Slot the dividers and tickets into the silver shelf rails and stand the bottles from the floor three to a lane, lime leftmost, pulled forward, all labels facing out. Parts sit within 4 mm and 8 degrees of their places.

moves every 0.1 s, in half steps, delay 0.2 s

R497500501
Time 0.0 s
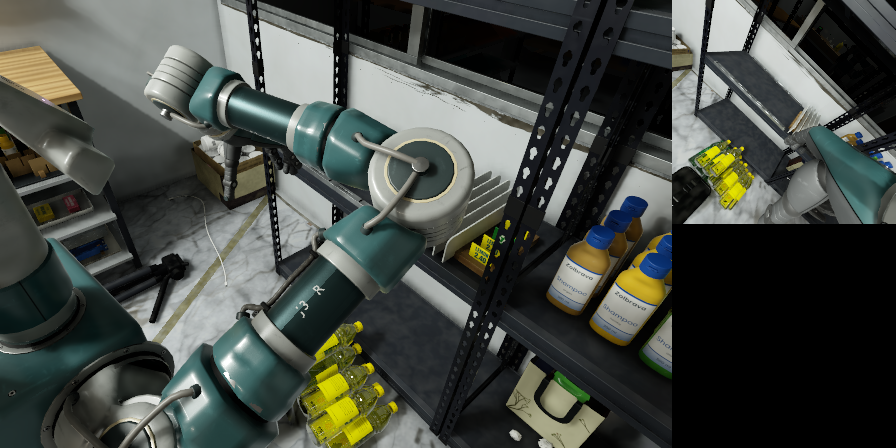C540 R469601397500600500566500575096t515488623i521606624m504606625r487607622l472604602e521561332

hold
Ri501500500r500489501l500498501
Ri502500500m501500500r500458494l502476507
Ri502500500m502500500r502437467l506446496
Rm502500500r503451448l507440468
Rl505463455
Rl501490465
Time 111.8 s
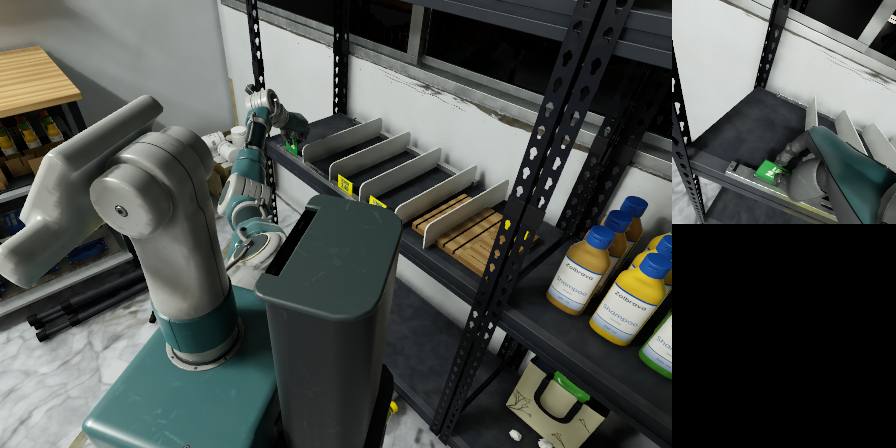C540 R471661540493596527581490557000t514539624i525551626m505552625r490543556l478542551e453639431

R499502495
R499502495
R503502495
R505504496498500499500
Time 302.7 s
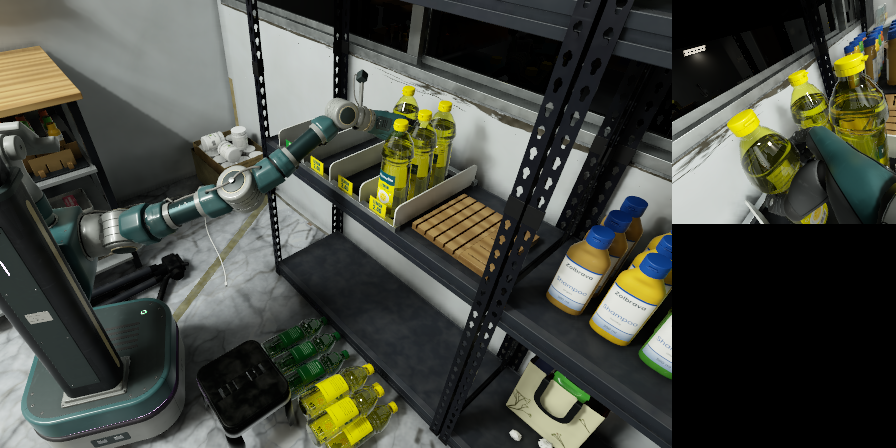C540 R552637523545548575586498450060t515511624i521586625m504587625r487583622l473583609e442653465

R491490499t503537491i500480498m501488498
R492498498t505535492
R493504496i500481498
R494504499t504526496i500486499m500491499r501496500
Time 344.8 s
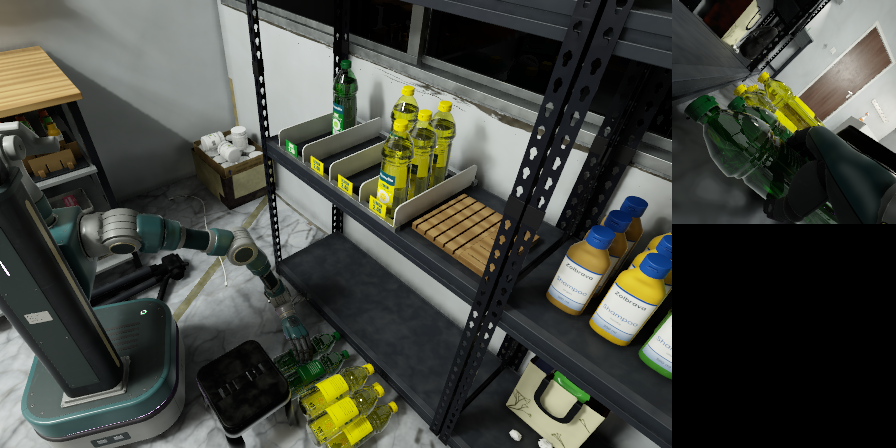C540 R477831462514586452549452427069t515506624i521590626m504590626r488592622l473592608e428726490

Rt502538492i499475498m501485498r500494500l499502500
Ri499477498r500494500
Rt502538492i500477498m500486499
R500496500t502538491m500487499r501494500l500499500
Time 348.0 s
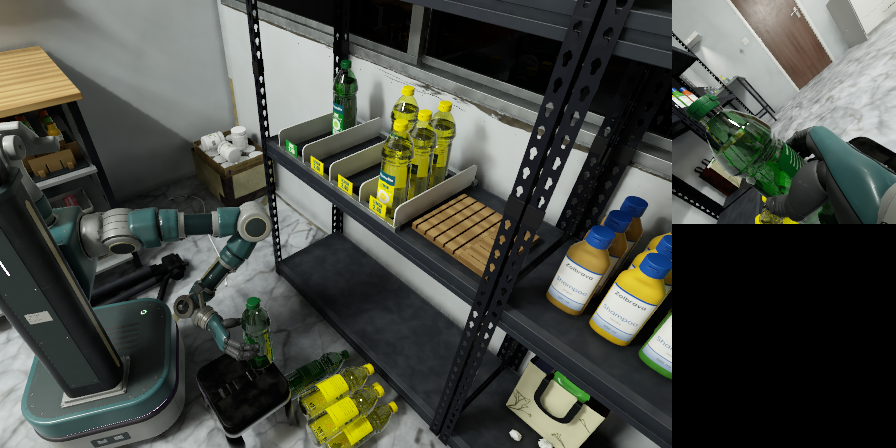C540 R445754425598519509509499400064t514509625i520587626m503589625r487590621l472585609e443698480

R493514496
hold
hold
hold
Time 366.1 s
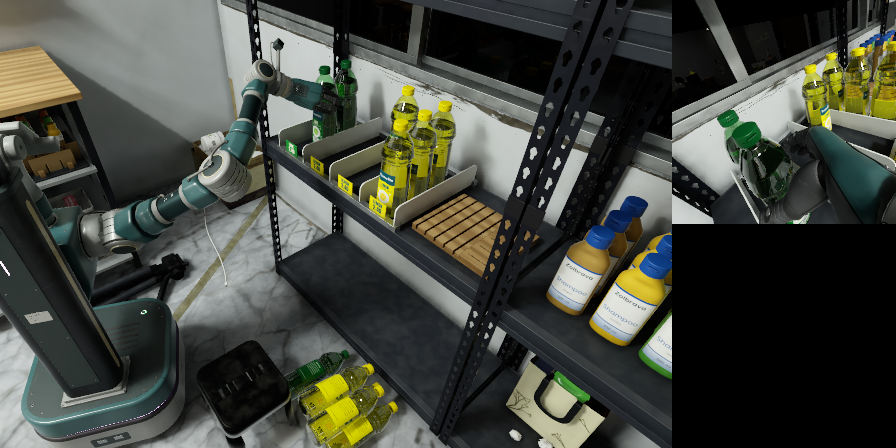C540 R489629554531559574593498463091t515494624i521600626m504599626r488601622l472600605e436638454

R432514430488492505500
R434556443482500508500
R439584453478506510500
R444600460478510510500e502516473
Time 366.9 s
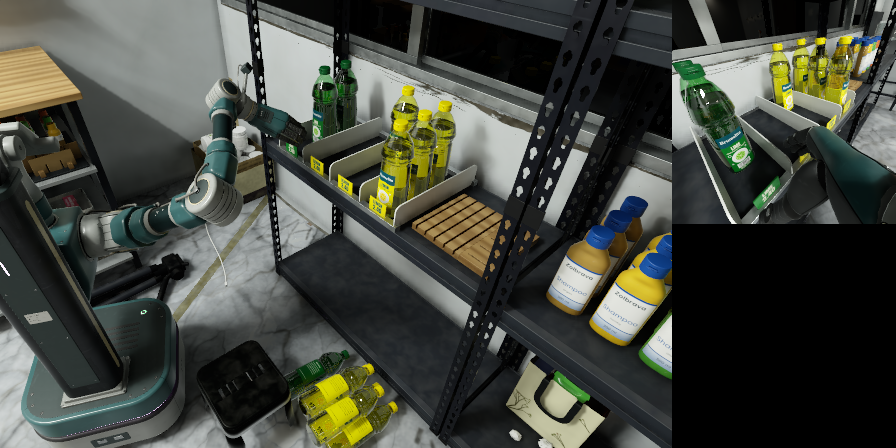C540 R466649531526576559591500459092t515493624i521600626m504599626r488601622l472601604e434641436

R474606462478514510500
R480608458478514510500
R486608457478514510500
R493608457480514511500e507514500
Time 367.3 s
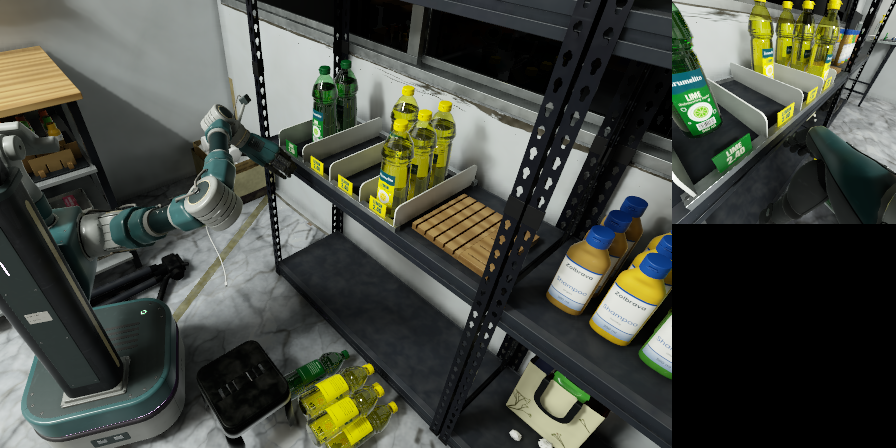C540 R459677521526588541586499449092t515493624i521600626m504599626r488601622l472601604e434642433

R500608456481514509500e508514502
R506608455481512509500e507512504
R509606452482512508500e507510504
R512606451482512508500e508512510
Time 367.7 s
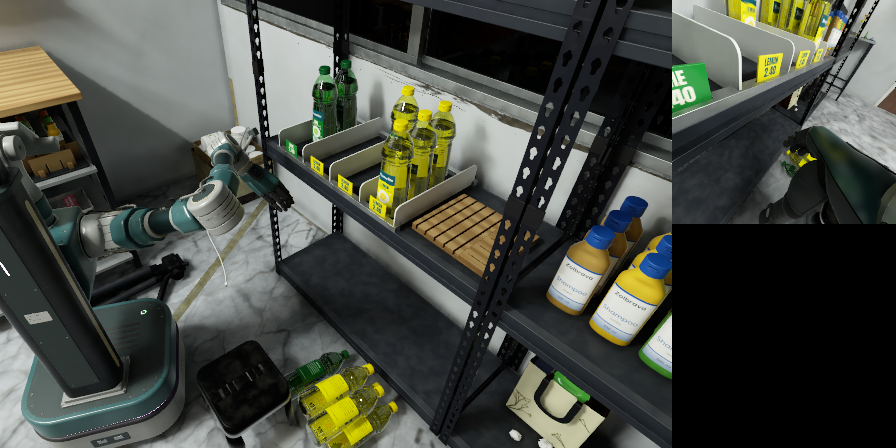C540 R458701511522594526581497441092t515493624i521600626m504599626r488601622l472601604e435645433

R517606452483512509500e510512515
R521604452483512509500e511512520
R524604451483512509500e513514526
R527604451484512507500e515520530
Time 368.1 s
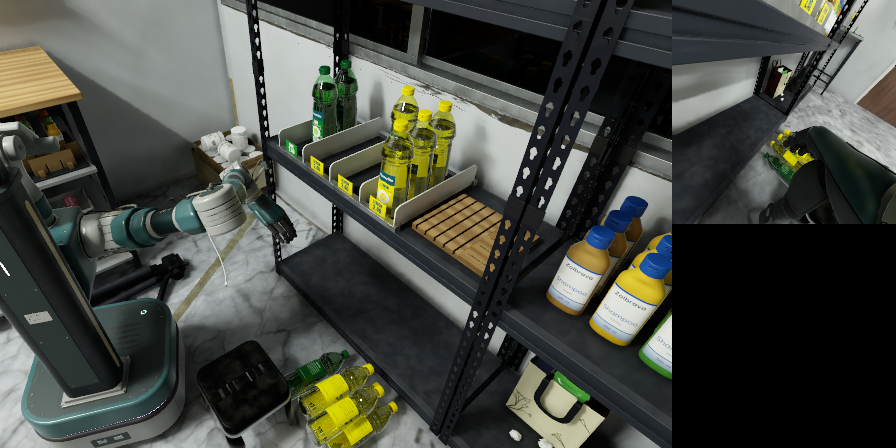C540 R461722501518597514576495435092t515493624i521600626m504599626r488601622l472601604e437647434

R527602451484512507500e518524533
R528602452484510507500e519528539
R529602450484510507500e519534546
R528602449483512506500e521540552
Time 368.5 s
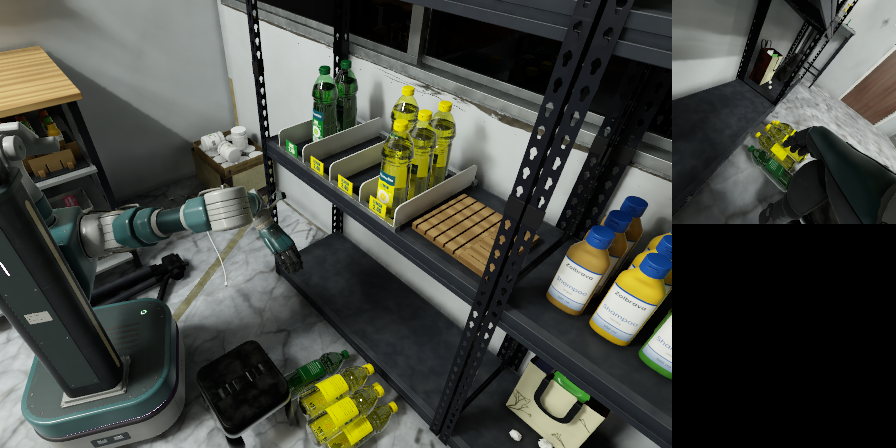C540 R468748489511599499570491429092t515493624i521600626m504599626r488601622l472601604e441652442

R527602451484512504500e520548558
R527604451482512503500e518556564
R526602448480512502500
R525602450481512501500
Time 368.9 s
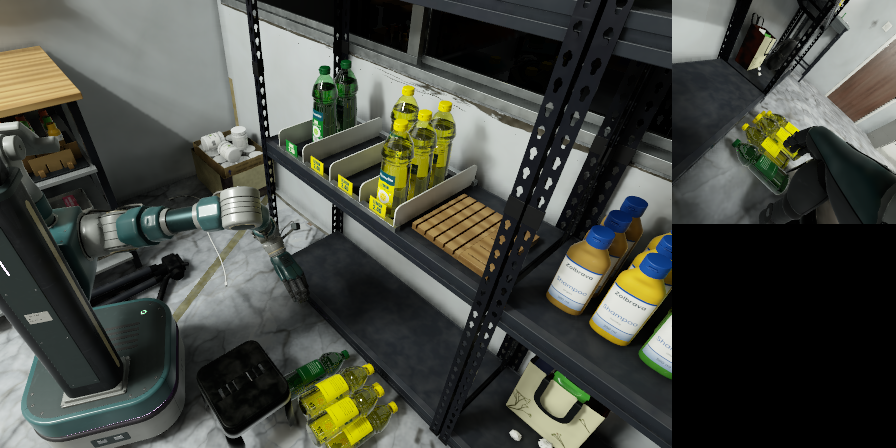C540 R473768478507599488564486425092t515493624i521600626m504599626r488601622l472601604e444659451

R523602449479512497500
R519602448475510492500
R515602446471510486500
R513596450474508485500
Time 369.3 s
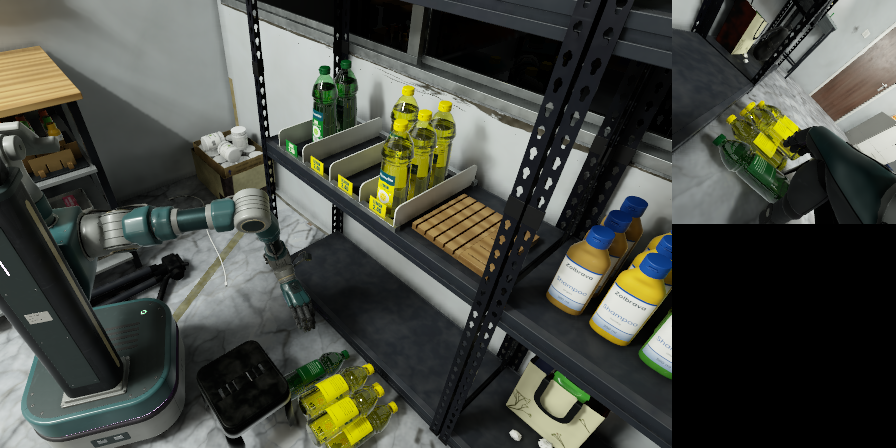C540 R478794465506595469557471423092t515493624i521600626m504599626r488601622l472601604e446679473

R510588455478506487500
R508574458485504489500
R507562465
R506544474497500498500
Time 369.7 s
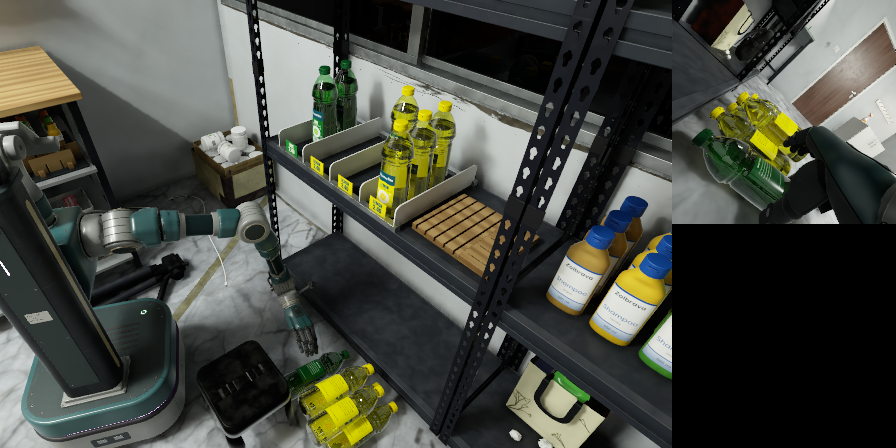C540 R481813454512588453549454426092t515493624i521600626m504599626r488601622l472601604e439704488

R503530483
R501516491
R500506496
hold
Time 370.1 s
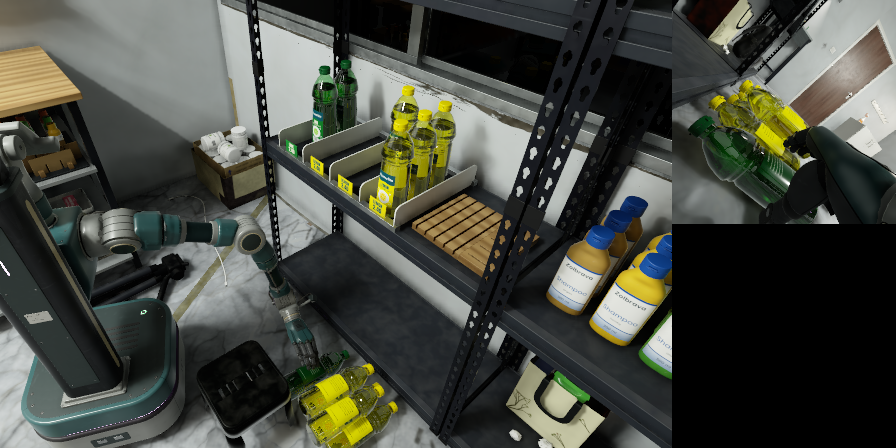C540 R482820450513587452549452427092t515493624i521600626m504599626r488601622l472601604e435713488

R500500500
hold
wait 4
R501498503
hold
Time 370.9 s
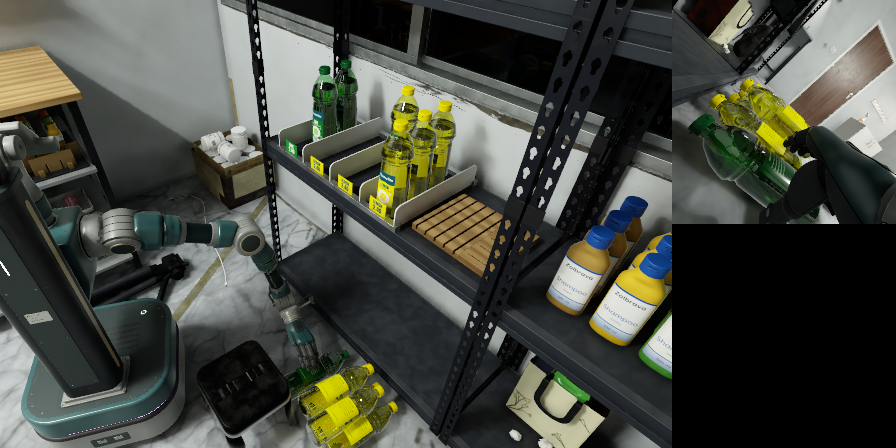C540 R482821449513587452549452427092t515493624i521600626m504599626r488601622l472601604e435714488

hold
R498498499
hold
R501506494
R502520485501502498500
R502532476t500504500i500496500m500496500r500496500l500496502
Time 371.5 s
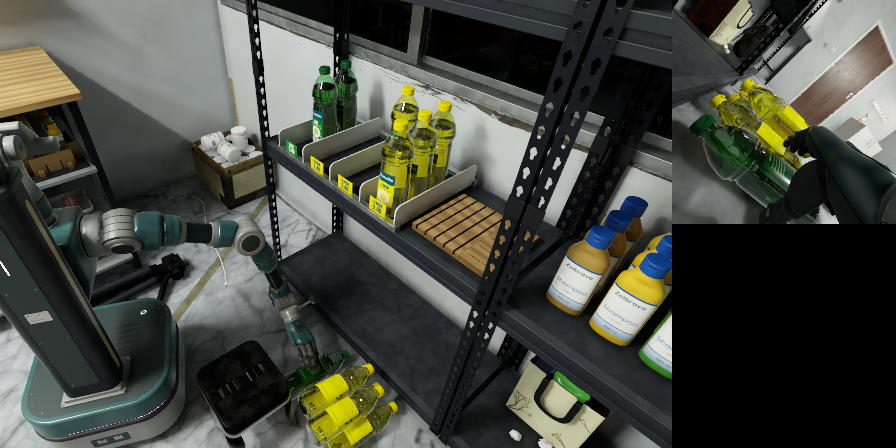C540 R483821450513587452549452427092t515493624i521600626m504599626r488601622l472601604e435715488

R504538473t500510502i500496501m500498500
R504534477t499502500i500499500r500498500l500499501
R505524484t500503500i500499500m500499500r500499500l500499500
R502514492t500512501i500494501m500496500r500496500l500497501
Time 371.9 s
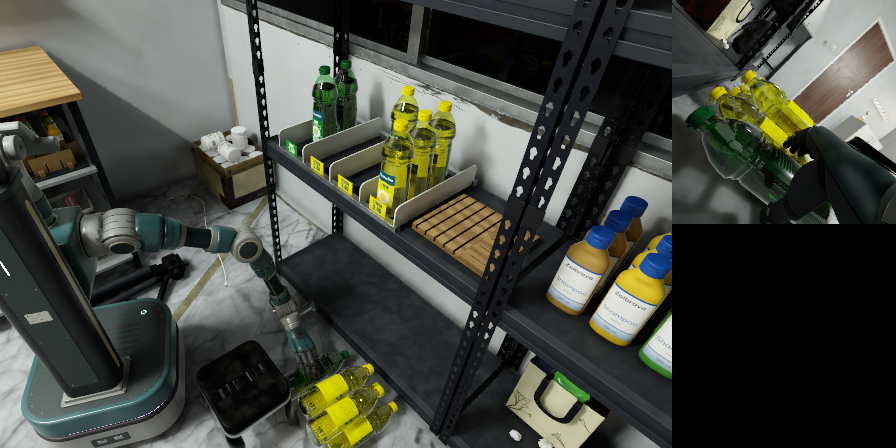C540 R483828445513587452548452426083t515499625i521597626m504597626r488597622l472597606e431724485

R500506496t500501499i500498499r500495500l500496502
Rt500503499i500494499m500492500r500491500l500494502
Rt500505499i500505499m500489500r499500500l500490501
Rt500510500m500501500r500501500l500492501
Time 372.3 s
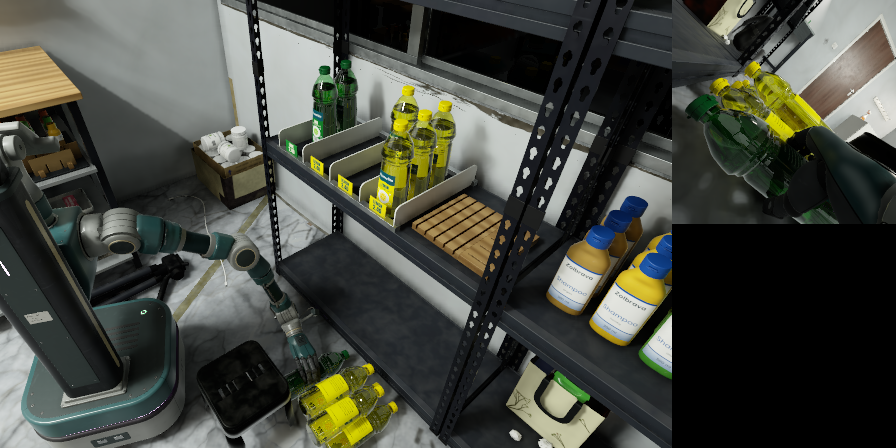C540 R484831443513587452548452426074t515504625i521593626m504594626r488594621l473592608e430727484

Rt500503500i500497500m500500499r500499500l500501500
Rt500517499i500485500m500495499l500503500
Rt501531496i500478500m500488499r500495500l500501500
Rt502538493i500480499m500486499r500494500l500498501
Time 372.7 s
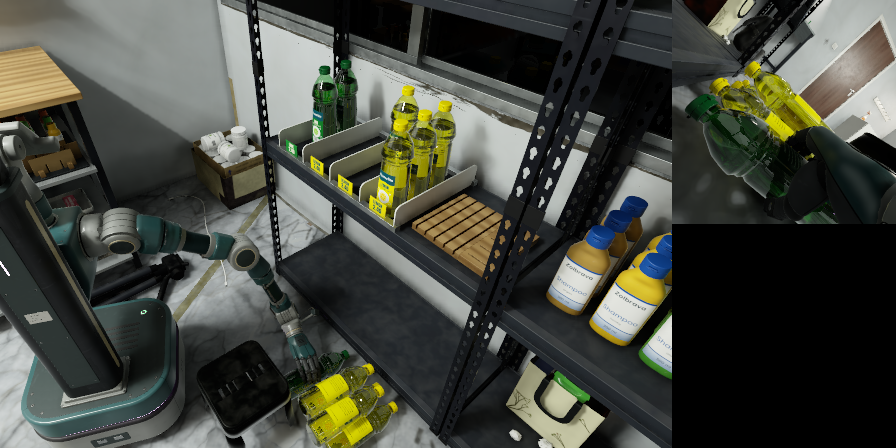C540 R484831443513587452548452426072t516507625i521596626m504592626r488593621l472587609e430727484

Rr500493500
Rt502538491i499479498m501485498
Rr500494500l500501500
R502486501r500494500
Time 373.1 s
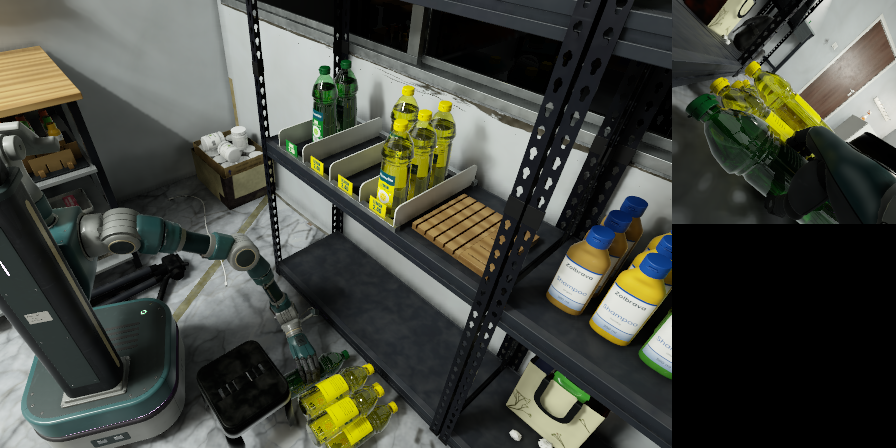C540 R484831443513587452548452426064t516510625i521589625m504590625r488591621l473587610e430727484

R507466504
R514438508
R521414512499502497500
R520394517502502492500
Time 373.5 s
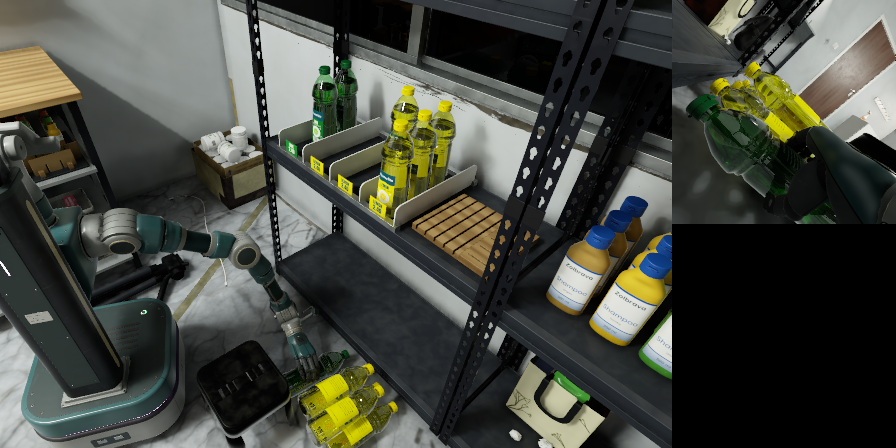C540 R484829444513587452548453426064t517509625i520587625m504588625r487589621l473588610e431724485

R520384517507500483500t500540491i500481499m500488499r501495500
R513392514513500473500
R503412511519500463500
R497424510523500458500
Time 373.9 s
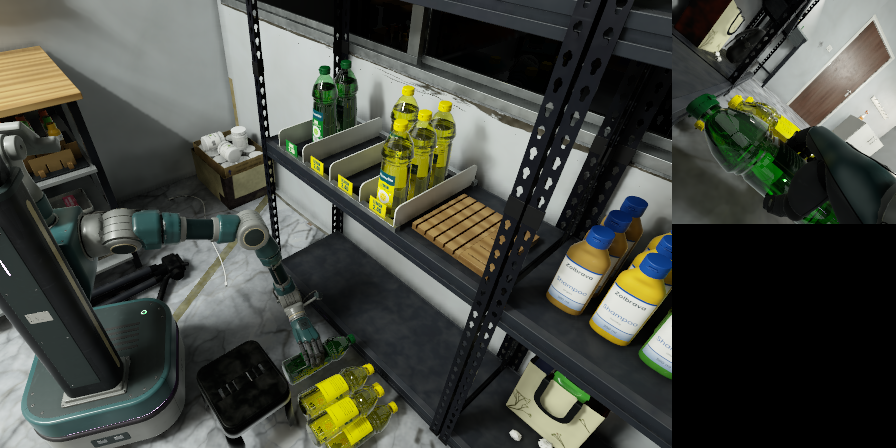C540 R489806447520587456544451424064t517509625i521587625m504588625r488589621l473588610e442696483

R495430509525500454500
R491432504527500451500
R486436501528500452500t499540491r500495500
R480436495528500452500
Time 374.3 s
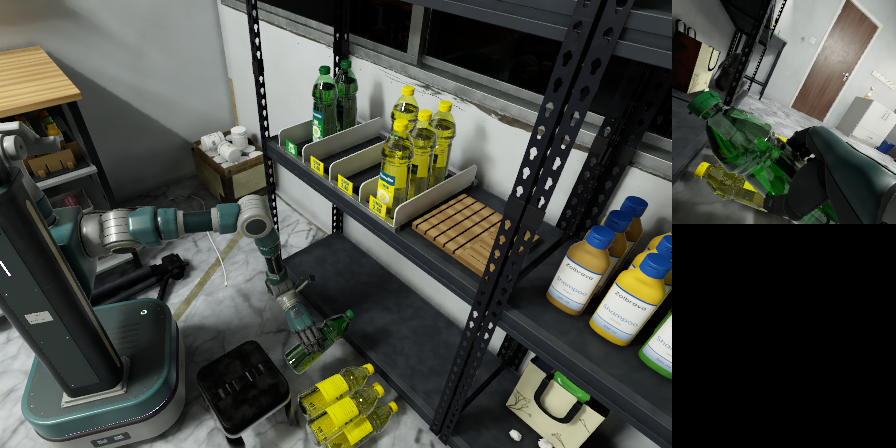C540 R489791450548582471528453416064t516509625i521587625m503588626r488589621l473588610e445683477

R471436490527500453500
R458436480528498456500
R447436471527498458500
R437440461525498461500t504539491i500482499m501488498
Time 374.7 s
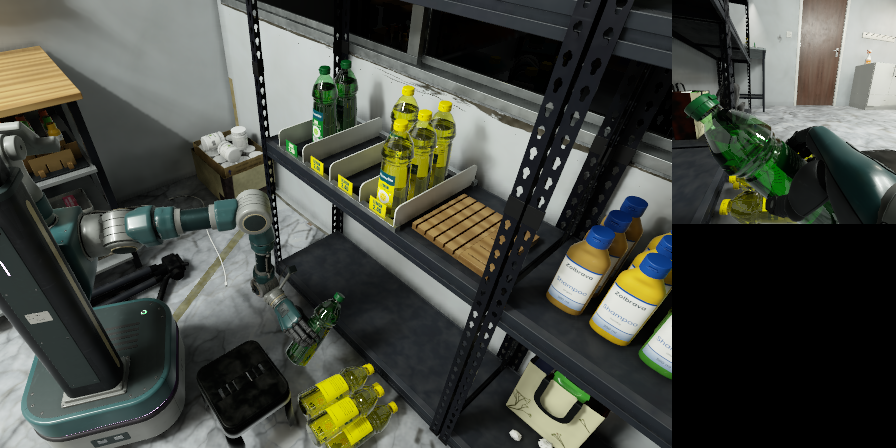C540 R485777449575565486514464408064t513509625i520587625m503588626r487590621l473588610e446677473

R428442456525496466500
R423444450523496469500
R418448445521496473500
R418456445520496477500
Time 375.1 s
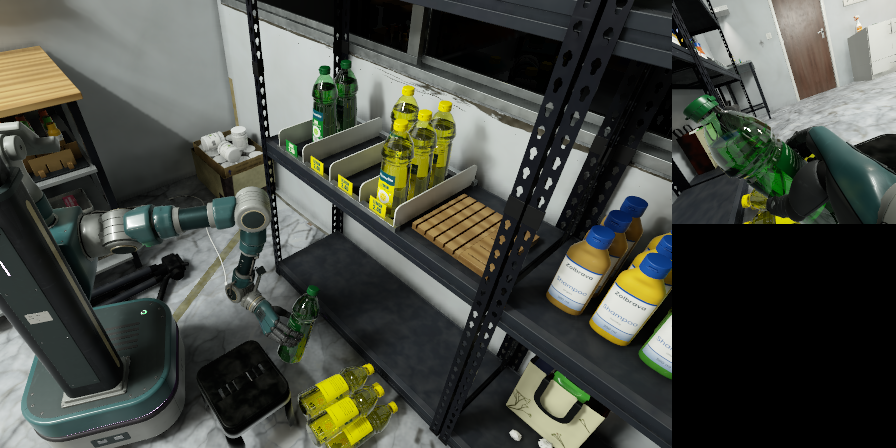C540 R472764441590544499509479403064t512509625i520587625m503588626r487590621l473588610e446675472

R422462447519496479500t506539491r500494500
R429470451516496481500
R436478455513496482500
R445488463512496484500
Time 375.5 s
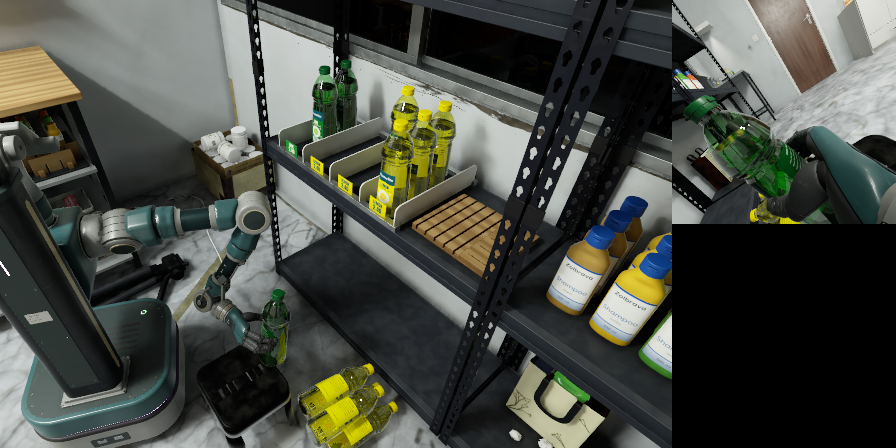C540 R456756432595529507510491401064t512509624i520587625m503589626r487590621l473588610e446682476

R455500469510498487500
R466512478508500491500t507539491m501487498e485562505
R480520486506500494500
R491518492
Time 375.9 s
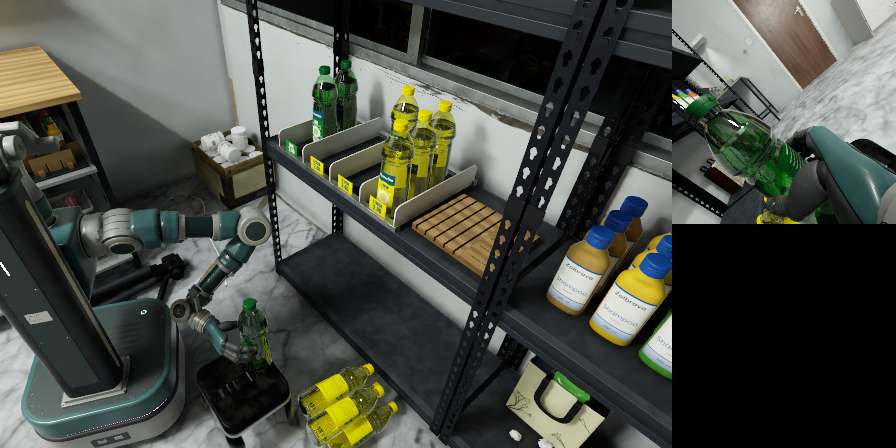C540 R444755423598517512513498401064t513509624i520588626m503589626r487590621l473588610e442703481

hold
R497498501
hold
hold
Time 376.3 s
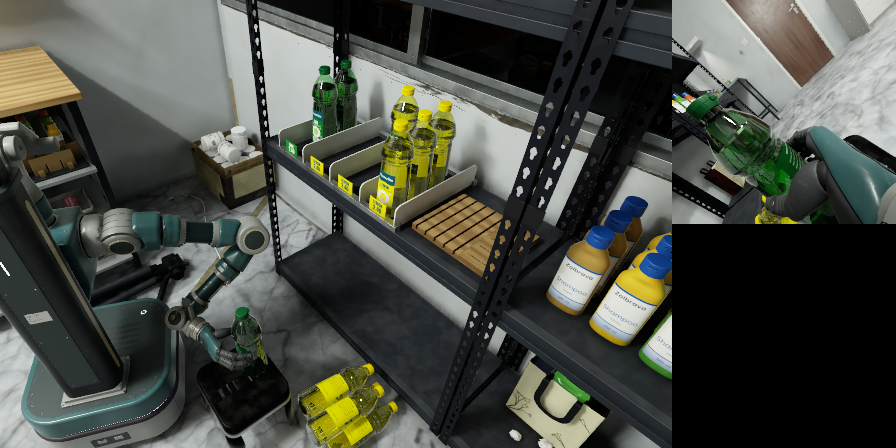C540 R442758422598515513513500401064t514509625i520588626m503589626r487590621l473588610e440707481

R495500504501500503500
R492504509500500507500
R491508511501500510500
R492510509502500508500
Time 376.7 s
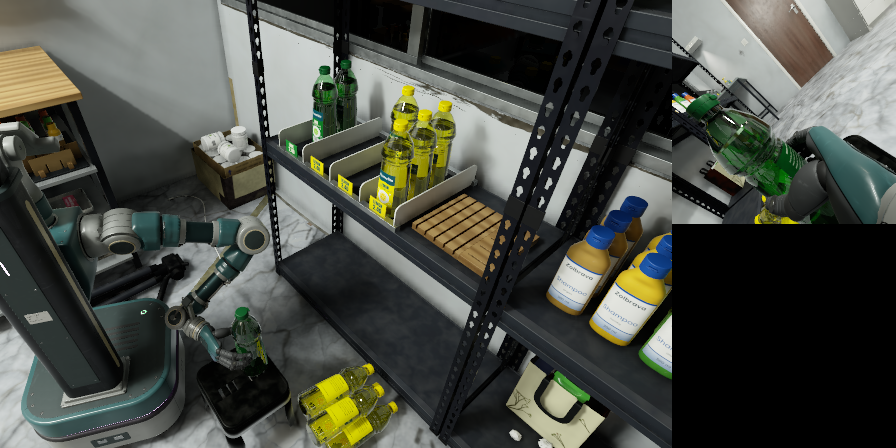C540 R441759423598517513513501401064t514509625i520588626m503589626r487590621l473588610e440706482

R494512506500500504500
R497510501
R498508499
R498506499t505530495i500485499m501490499r500496500
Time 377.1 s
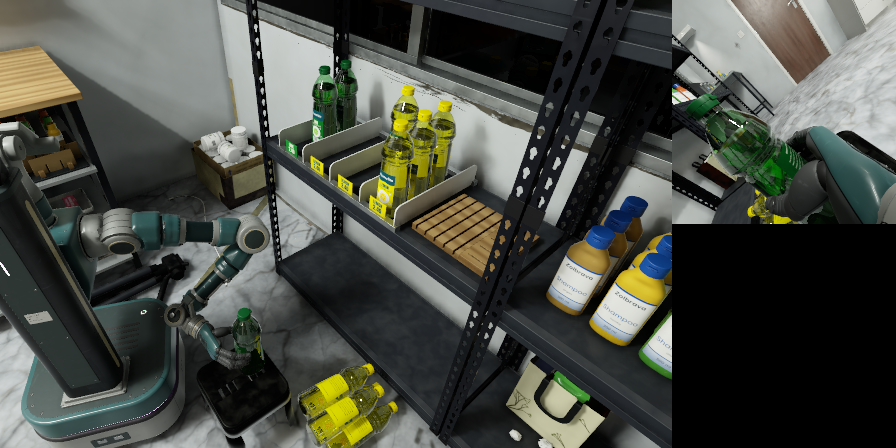C540 R440761424597522513513502401064t514509625i520588626m503589626r487590621l473588610e440706482

Rt502510500i500495500m500497500r500499500
R499500502t500499500i500501500m500501500r500501500
Ri500501500m500501500r500501500
Rt500500499i500502500m500502500r500502500l500502499
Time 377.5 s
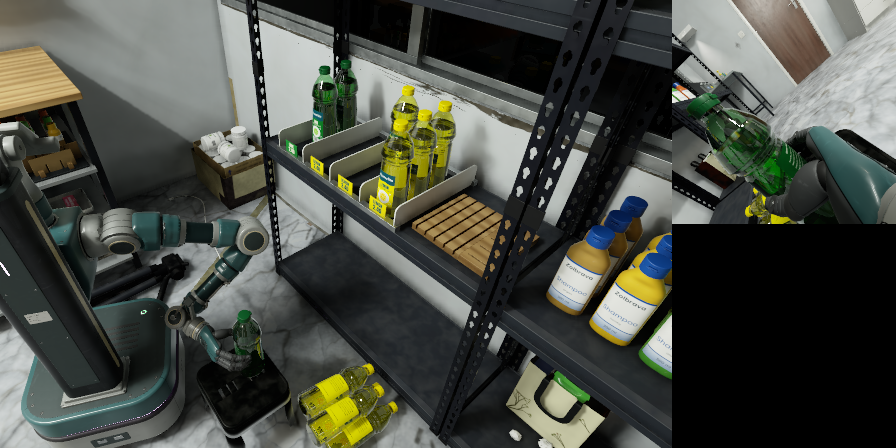C540 R440763424597522513513501401066t514508625i520588625m503589626r487590621l473588610e440708482

R500500500t501500500i500502500m500502500r500503500l500503499
Rt501496500i500506500m500506500r500505500l500507498
Rt502488500i501508501m501510500r500509500l499512495
Rt501491500i501507500m501506500r501506500l499509496
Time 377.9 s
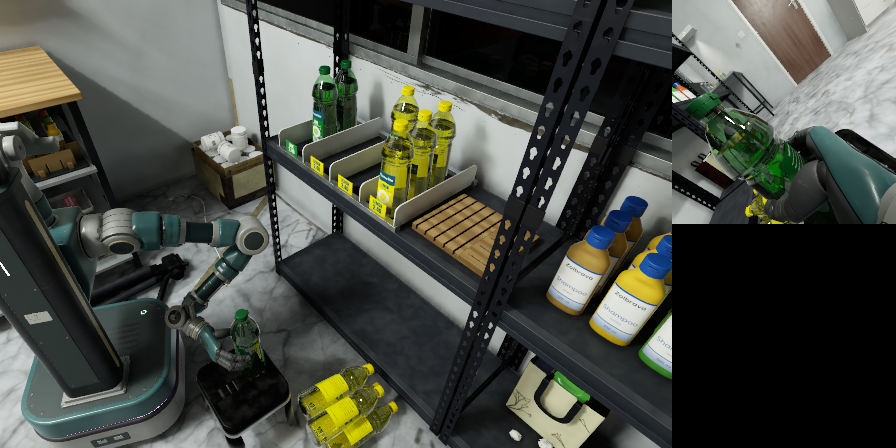C540 R440763424597522513513501401071t513505624i520591625m503592626r487593621l473588610e440708482

Rt501497500i501502500m501501500r501501500l499504498
Ri500498499m500497499r501497500l500499501
Rt500502500i500497500m500496500r500496500
Rl500498501
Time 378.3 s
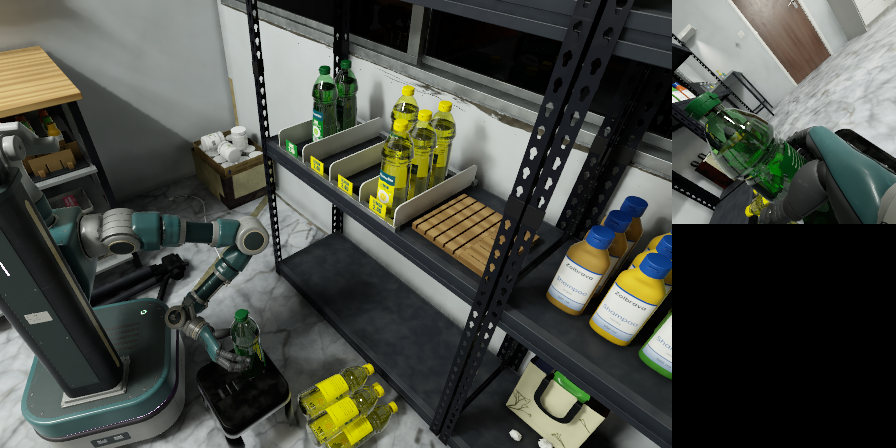C540 R440763424597522513513501401087t515496624i521598626m504599626r487599621l472598605e440708482

Rt500501500
R498498499500502500500t500497500i500503500m500503500r500503500l500503499
R492494498500510500500t500491499i500508499m500509500r500507500l500507496
R486492496498520499500t500491499i500509499m500510500r500507500l500507496
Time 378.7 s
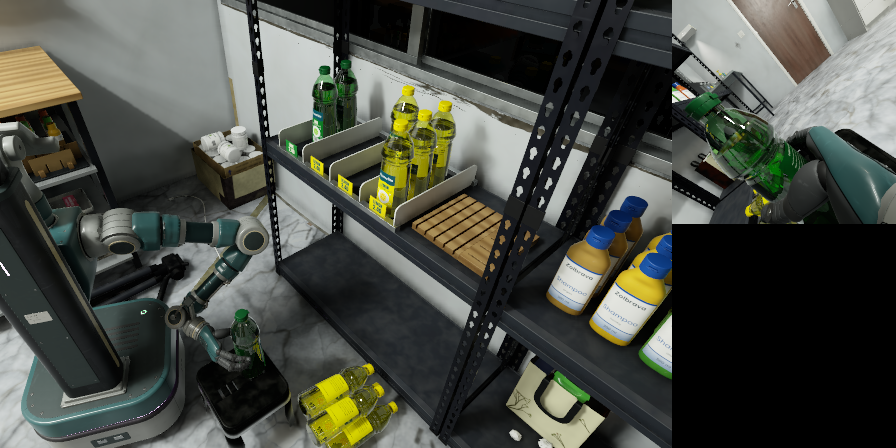C540 R440763424597522512512501401083t515498624i521596626m504595626r487596621l472596606e440708482

R486488501498532499500r500506500
R489484507498542499500r500504500
R494482515500552500500r500503500
R500482521501558503500
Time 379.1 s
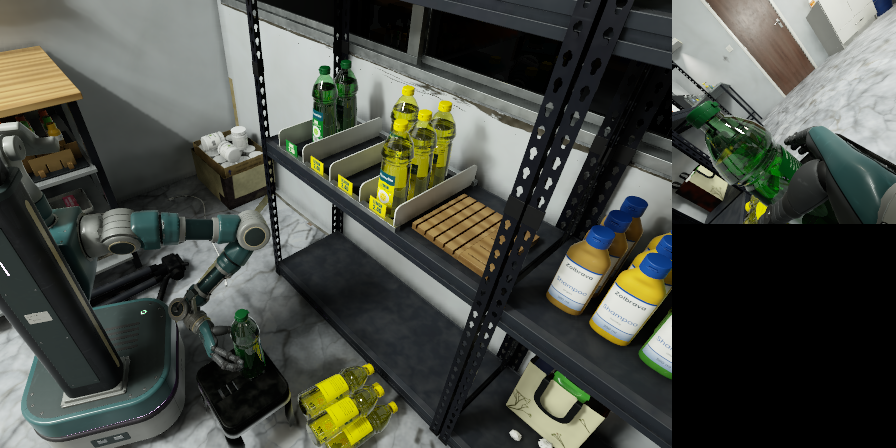C540 R437761424597521490490500401096t515488623i521604625m504606626r487606622l473601604e442698481

R506480522502562504500
R508480521502564504500
R512480519504564505500
R515482518506562506500e501436450
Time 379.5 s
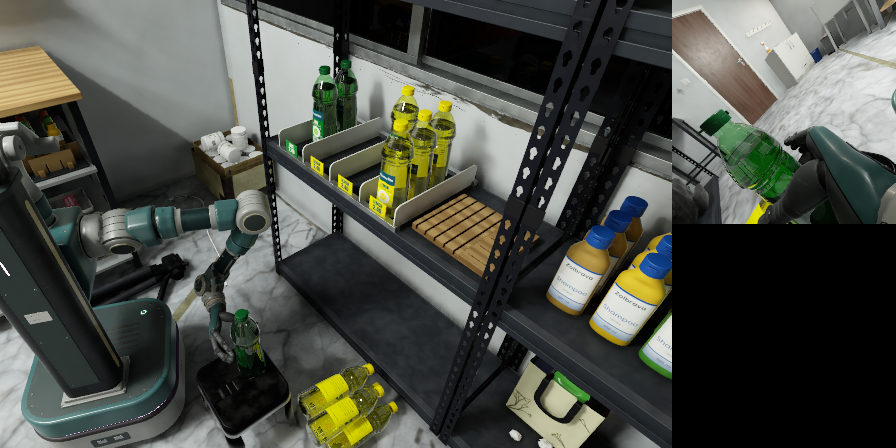C540 R438757427582524448446501416096t515488623i521604625m504606626r487607621l473601604e446676474

R516484516507562504500
R518486513509564505500
R520488509510562506500
R521490508511562504500
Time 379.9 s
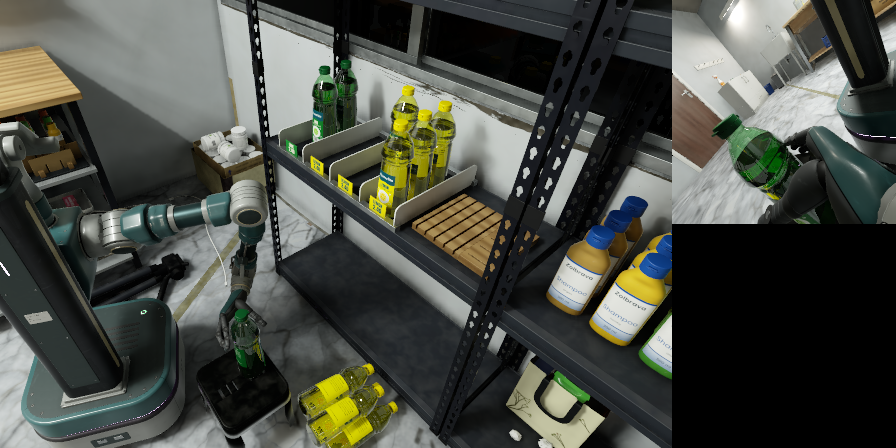C540 R440754429553530421417501445096t515488623i521604625m504606626r487607621l473601604e446666466

R522492506514562504500e499488469
R521494503515560502500e500494468
R520496498518560501500e501500470
R519496495519560499500e501502470
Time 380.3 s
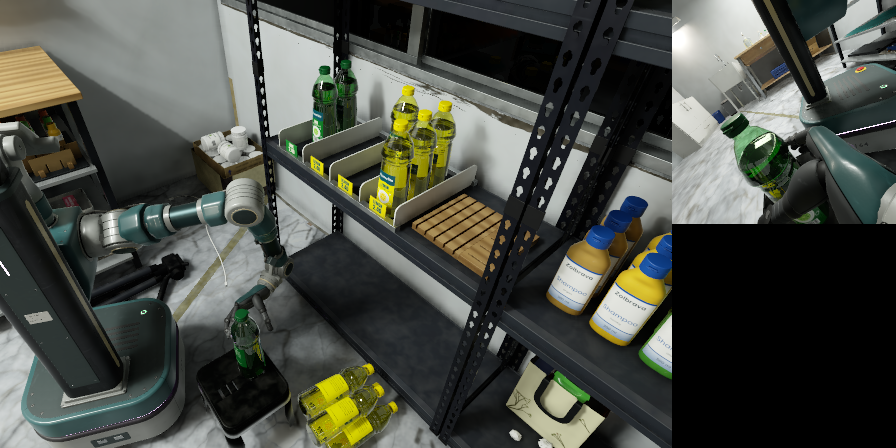C540 R443752430511540409401501489096t515488623i521604625m504606626r487607621l473601604e445660459

R518496492518558497500e500504468
R516496493516552496500e501508466
R511496493514540496500
R506498494511528497500
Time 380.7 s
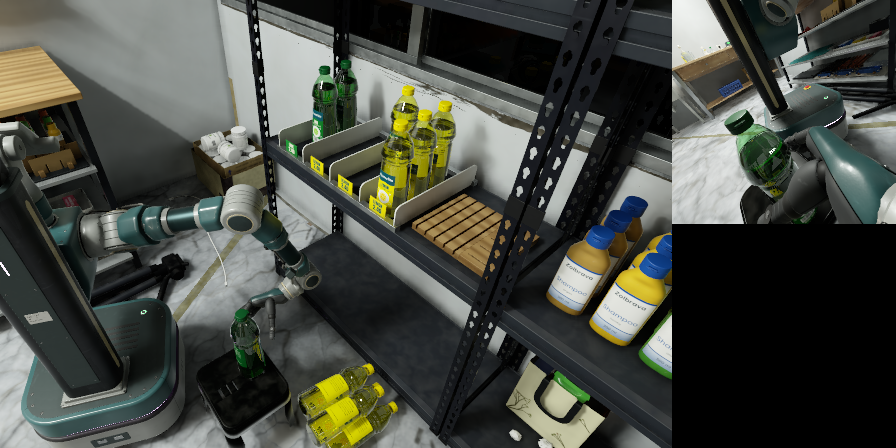C540 R446752429472552419406501533096t515488623i521604625m504606626r487607621l473601604e445660452

R502498497
R501498498501504498500
hold
hold
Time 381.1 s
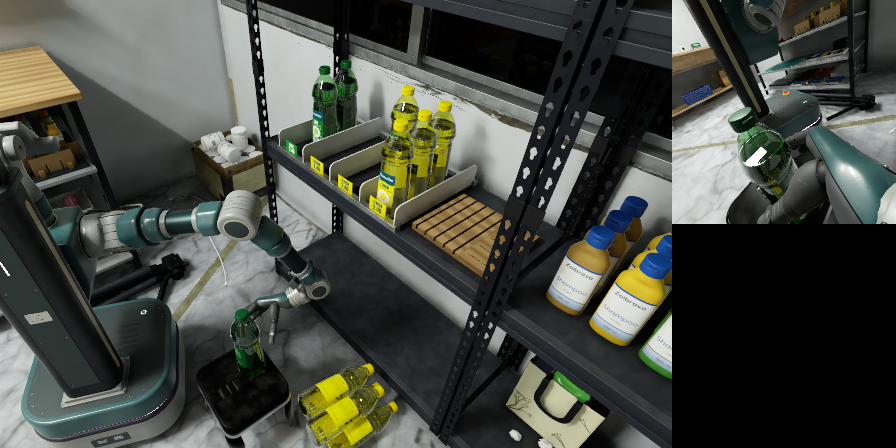C540 R447752428460558429413500549096t515488623i521604625m504606626r487607622l473601604e444660446

R490498501
R484498500t500507501i500498500m500498499r500497500l499497502
R481500493t500509501i500495500m500492499r500491500l499496502
R480500486m500495500r500495500
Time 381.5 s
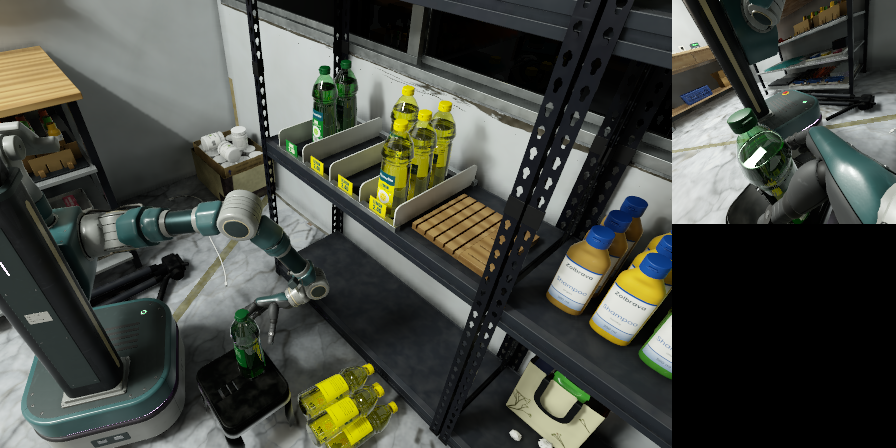C540 R445752428460558429413500549096t515490624i521603625m504605625r487606622l473601604e444660446

R485500486i501501499m500494500r500495500
R490500489t500504500i501501498m500493500r500493500l500497501
Rt500509500i501508498m500488500r500488500l500493503
Rt500513500m500488500r500488500l500488503
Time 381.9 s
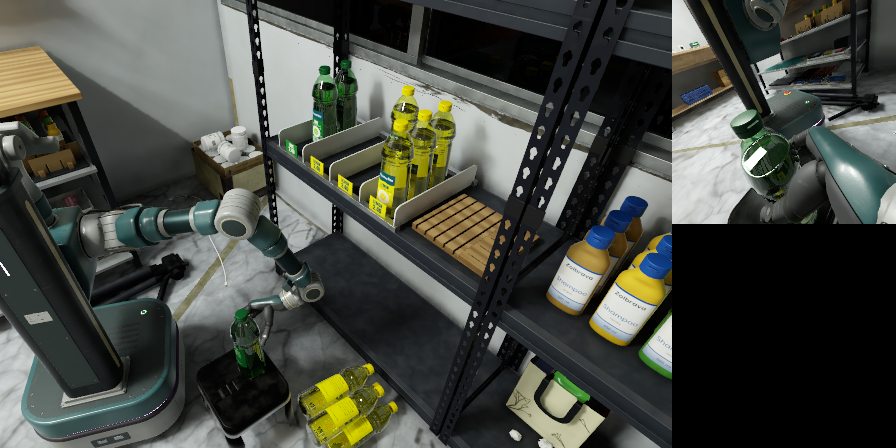C540 R442753426460558429413500549084t515497624i521596627m504598625r487599622l472597606e444658445

R500498500t500513500m500488500r500488500l500489502
Rt500501500i500498500m501500500r500501500l500498501
Rt501513500i499490503m500497500l500507499
Rt502528497i499483503m500492499
